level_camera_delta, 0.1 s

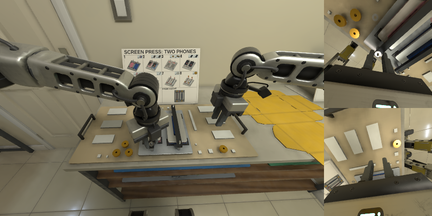R 207 302 275, 0 100 0, 4 0 -100, 26. L -38 336 201, 0 100 0, 85 0 53, 23. Base. Camera 1229, 0 66 75, 100 0 0

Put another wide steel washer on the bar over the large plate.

R489500499 L499489500500500500508 B500500500
